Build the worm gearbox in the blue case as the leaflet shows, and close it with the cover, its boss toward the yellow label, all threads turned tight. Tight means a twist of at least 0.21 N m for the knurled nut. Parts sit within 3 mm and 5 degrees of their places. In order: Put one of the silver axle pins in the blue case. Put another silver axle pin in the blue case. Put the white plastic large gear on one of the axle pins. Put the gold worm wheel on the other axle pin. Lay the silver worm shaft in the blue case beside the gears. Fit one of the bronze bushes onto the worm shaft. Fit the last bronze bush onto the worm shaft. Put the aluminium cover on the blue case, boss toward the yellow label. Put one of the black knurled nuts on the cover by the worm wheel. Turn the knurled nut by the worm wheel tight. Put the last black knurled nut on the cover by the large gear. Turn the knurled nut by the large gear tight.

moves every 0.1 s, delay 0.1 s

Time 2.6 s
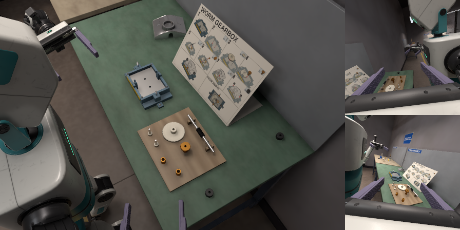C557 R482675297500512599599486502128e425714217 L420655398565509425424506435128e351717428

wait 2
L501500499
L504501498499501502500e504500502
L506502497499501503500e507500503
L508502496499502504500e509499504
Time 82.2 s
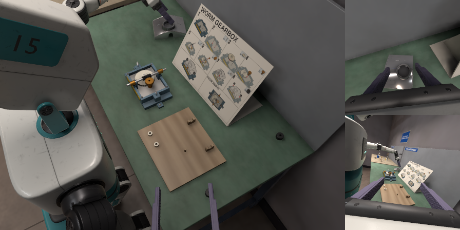C557 R501675308500512599599486502128e444714227 L490712532550585517532500405090e405655465

L501521501
L500518501
L501513500
L500507499
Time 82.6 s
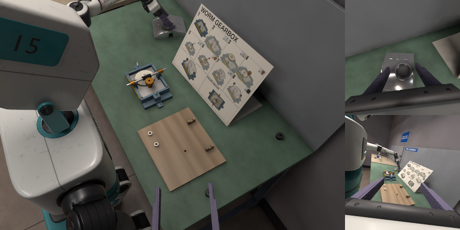C557 R501675308500512599599486502128e444714227 L491720532550585517532500405090e407658465

hold
hold
L500500501501500500460
L500500501501500500460
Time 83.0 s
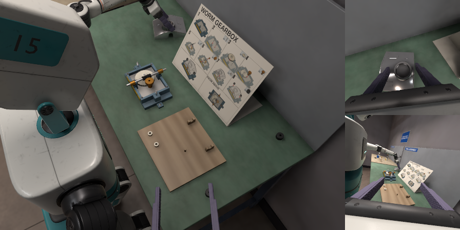C557 R501675308500512599599486502128e444714227 L491722532550585517532500405090e406659465

L500500500500500500460
L500499500499500500460
L500500500500500500490
L500500500500500500490
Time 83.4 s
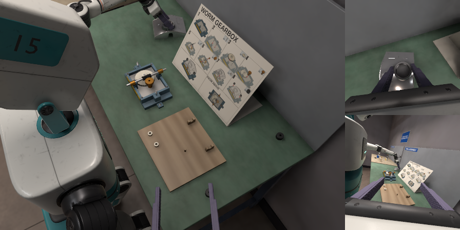C557 R501675308500512599599486502128e444714227 L491722532550585517532500405063e406659465

L500500500500500500490
hold
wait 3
L500493500
L500484500
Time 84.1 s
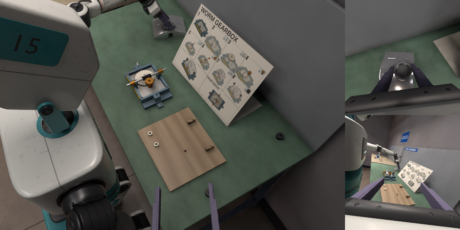C557 R501675308500512599599486502128e444714227 L491722532550585517532500405063e406659465

L501471500
L501461499
L499453497500501499500
L496450493500503499500
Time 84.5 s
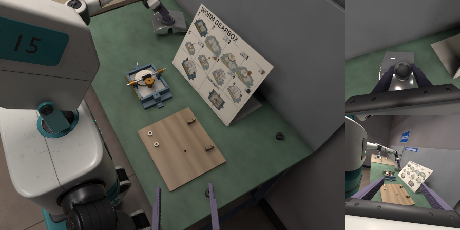C557 R501675308500512599599486502128e444714227 L491712532550585517532500405063e406655465

L488454482501508499500
L482463470501512500500
L476477461500516500500
L474490455499518499500
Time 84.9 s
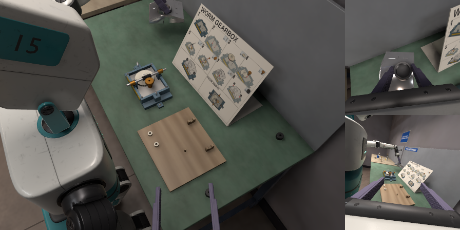C557 R501675308500512599599486502128e444714227 L486693524551585512522501402063e397648466

L473497454500519499500
L473498453500519500500
L476499452499519500500
L479499451499519500500
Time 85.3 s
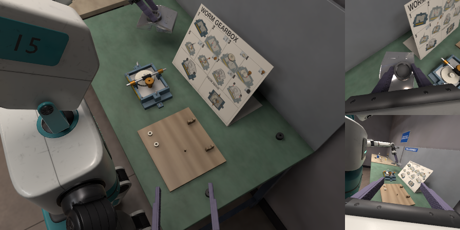C557 R501675308500512599599486502128e444714227 L474690505553585498494501400063e378651465

L481499450500519500500
L484499449500519500500
L488499448499519500500
L491499447499519500500
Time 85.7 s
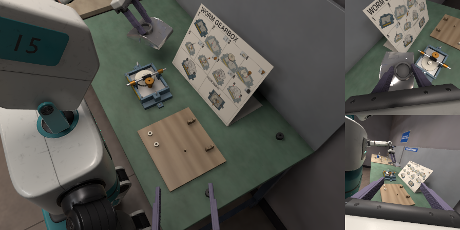C557 R501675308500512599599486502128e444714227 L466690483550585483467501406063e367655463

L493499446500519500500
L494499446500519500500
L495499447499519500500
L496499450499517500500
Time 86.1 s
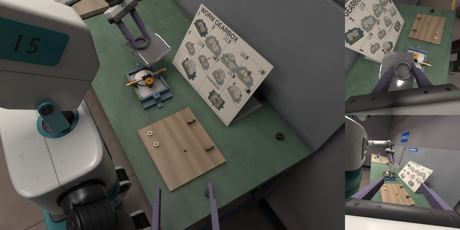C557 R501675308500512599599486502128e444714227 L462690460543585470441501419063e364656462

L497499457499515499500e502496499
L497500466499512499500
L498504480499507500500
L499507491500503500500
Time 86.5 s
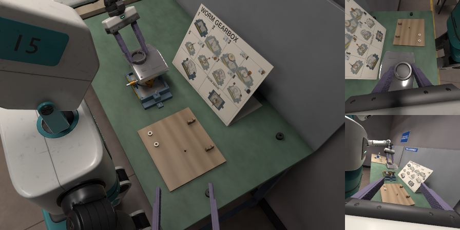C557 R501675308500512599599486502128e444714227 L461690441535585461425501434063e365655462

L500504498
hold
L500499500
hold
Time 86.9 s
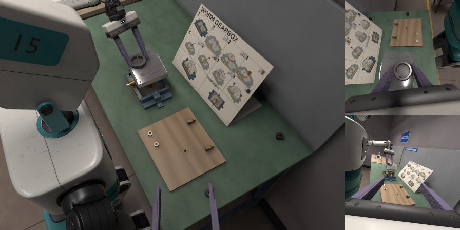C557 R501675308500512599599486502128e444714227 L461693439534585460423500436063e365655463

L500500500
L500507500
L500515499
L500521499499499499500
L500523500
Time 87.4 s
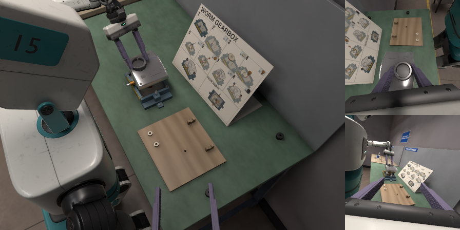C557 R501675308500512599599486502128e444714227 L461697439534585460423500436063e365656462

L499520500
L500515500
L500512500
L499510500
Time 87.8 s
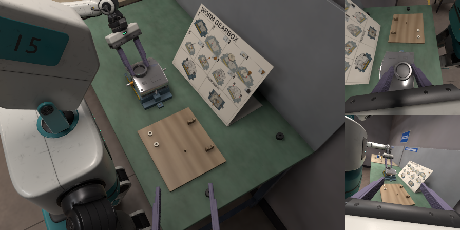C557 R501675308500512599599486502128e444714227 L461706439535584459423500436063e363658462

L500507501
L500505501
L500504500
L500503500
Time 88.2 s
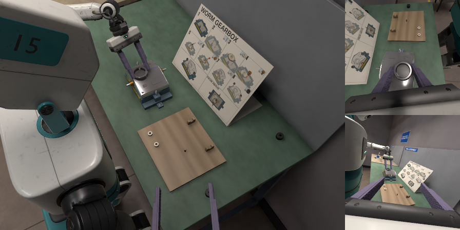C557 R501675308500512599599486502128e444714227 L461710439534585459423500436063e363659462

L500501500
hold
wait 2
R500500502
R501500504500499501500e506502501
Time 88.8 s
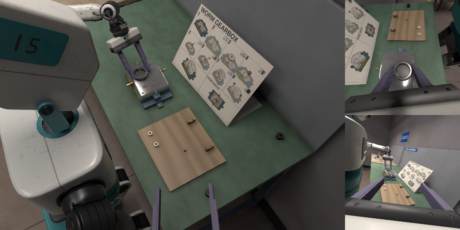C557 R501675308500512599599486502128e444714227 L461711439535584459423500436063e362659462

R502500507500498502500e510503502
R503500509500498503500e513503503
R503501512499497503500e516503503
R503501515499497504500e519504504
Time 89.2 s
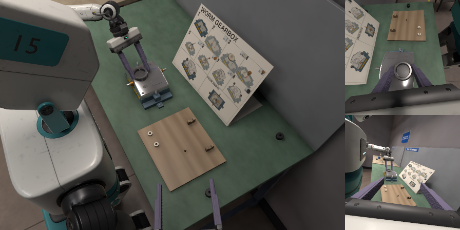C557 R502675311497512599599489505128e448715228 L461711439535584459423500436063e362659462

R503500518499497505500e522504506
R503500520498496505500e525503507
R503501522497496505500e527500507
R502502524496496505500e530499508
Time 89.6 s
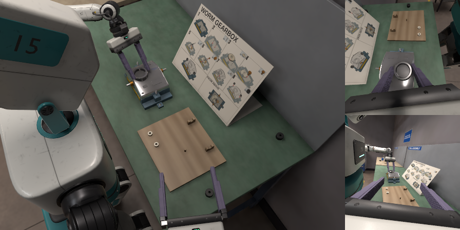C557 R504676320490514598599497511128e458717231 L461711439535584459423500436063e362659462

R502502526494496505500e533498509
R503502527493496506500e535495509
R503502527492497505500e535492509
R502504527491498505500e534489509
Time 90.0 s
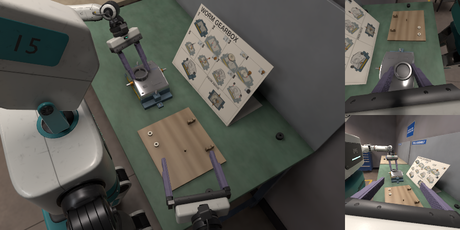C557 R505677331481522596598507518128e473715234 L461711439535584459423500436063e362659462

R502505527489500504500e534486509
R504507526488501503500e533483508
R506508524488503503500e532480507
R508510521487505502500e530478506
